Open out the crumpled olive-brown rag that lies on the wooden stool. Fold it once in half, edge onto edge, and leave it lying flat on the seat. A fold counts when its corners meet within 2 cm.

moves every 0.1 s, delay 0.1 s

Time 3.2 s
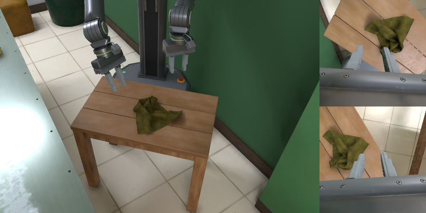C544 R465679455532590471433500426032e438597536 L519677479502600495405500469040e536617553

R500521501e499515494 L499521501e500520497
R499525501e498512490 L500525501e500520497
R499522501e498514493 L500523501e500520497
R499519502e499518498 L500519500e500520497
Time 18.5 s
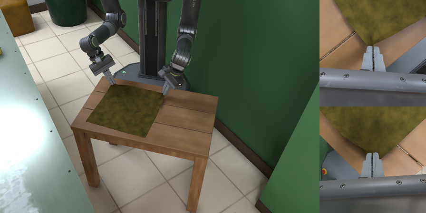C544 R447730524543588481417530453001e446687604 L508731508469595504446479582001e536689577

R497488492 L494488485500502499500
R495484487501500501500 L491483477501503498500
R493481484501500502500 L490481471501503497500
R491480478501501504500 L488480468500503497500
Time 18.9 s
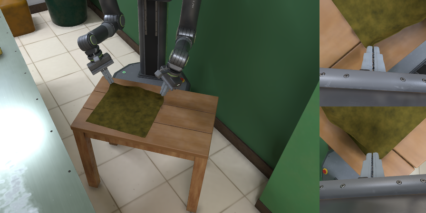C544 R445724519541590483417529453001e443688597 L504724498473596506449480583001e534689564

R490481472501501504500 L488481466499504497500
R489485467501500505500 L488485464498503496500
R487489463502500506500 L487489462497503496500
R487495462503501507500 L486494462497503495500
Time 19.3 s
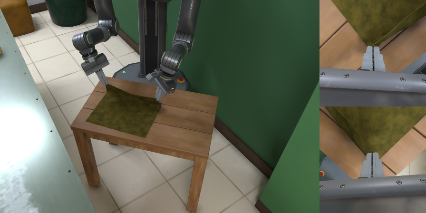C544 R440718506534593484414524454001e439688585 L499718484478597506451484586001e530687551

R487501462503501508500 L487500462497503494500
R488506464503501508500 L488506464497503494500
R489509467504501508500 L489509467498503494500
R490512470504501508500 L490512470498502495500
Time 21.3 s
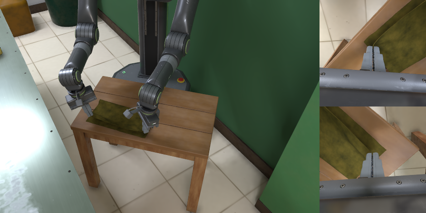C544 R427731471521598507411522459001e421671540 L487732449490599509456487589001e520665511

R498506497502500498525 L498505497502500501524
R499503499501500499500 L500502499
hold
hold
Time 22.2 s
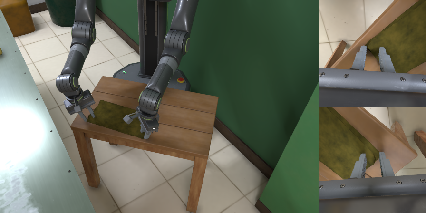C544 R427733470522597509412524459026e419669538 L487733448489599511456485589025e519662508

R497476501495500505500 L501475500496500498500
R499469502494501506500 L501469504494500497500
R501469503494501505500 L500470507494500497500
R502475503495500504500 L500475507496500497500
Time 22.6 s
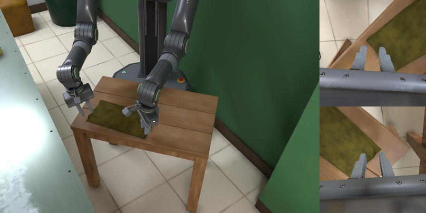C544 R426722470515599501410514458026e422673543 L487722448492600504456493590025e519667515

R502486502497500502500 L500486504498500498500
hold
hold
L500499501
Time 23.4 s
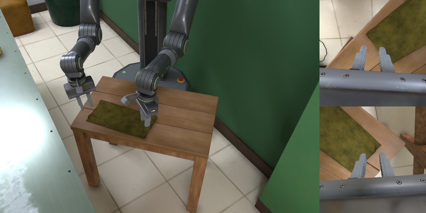C544 R427718471510600498410508457026e425674544 L488716449494600500456497590025e520669516

R516528512498493513500 L529474495496500502540
R512528509499495510500 L531473495496500502540
R506524505499498505500 L531474495496500501540
R501518502 L525478496496500501539
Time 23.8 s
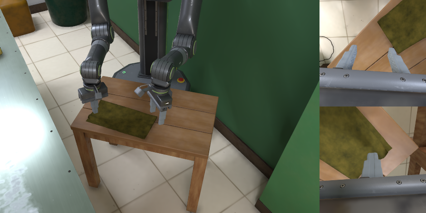C544 R433730475493600496414492449000e438677550 L501705446492599494456502590071e529671516

R499512500500500500517 L519483497497501501500
R496506498501500498500 L511490499
R493501497502500496534
R491500496 L499499500
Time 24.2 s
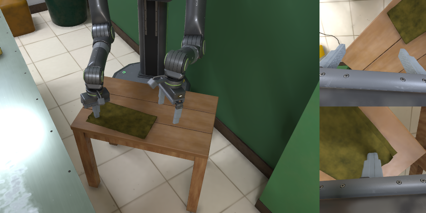C544 R432736474494600497414493449000e435677549 L510698445490599490457505590110e537671515

R491500496501500498540
R492501497501500498534
R492501497501500498537
R492501497
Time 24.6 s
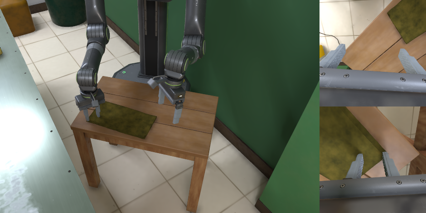C544 R429735472497600498414496449046e432676547 L509698445490599490457505590110e537670515

R492501497
R495501498
hold
hold
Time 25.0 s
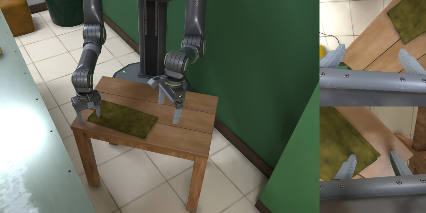C544 R426735471498600499414498449069e429674544 L509698445490599490457505590110e537670515

hold
R499493501500500500540
R499484501500500499540
R499474502499500499540
R498467504498500499540
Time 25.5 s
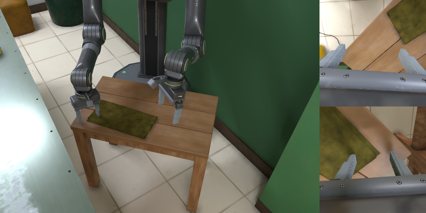C544 R426732470499600499414499449068e428674544 L509698445490599490457505590110e537670515

R497460506495500498535
R495456508492500498500
R495455509491500499500
R495455508492499499500
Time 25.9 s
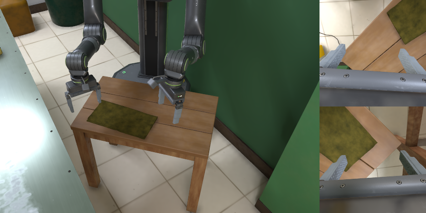C544 R424713473502599490414496449108e428678550 L509698445490599490457505590110e537670515

R496462507493499499500
R497471506494500499500
R498484504
hold
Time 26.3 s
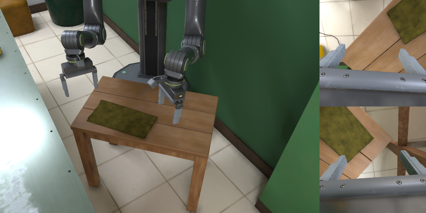C544 R423699476503598480414492449110e427679551 L509698445490599490457505590110e537670515

hold
hold
hold
hold
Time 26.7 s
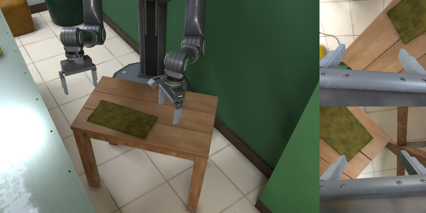C544 R423698476503598480414492449110e427679551 L509698445490599490457505590110e537670515

hold
hold
hold
hold
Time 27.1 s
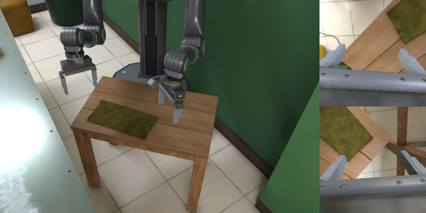C544 R423698476503598480414492449110e427679551 L509698445490599490457505590110e537670515

hold
hold
hold
hold
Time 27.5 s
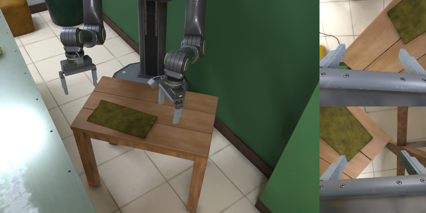C544 R423698476503598480414492449110e427679551 L509698445490599490457505590110e537670515

done
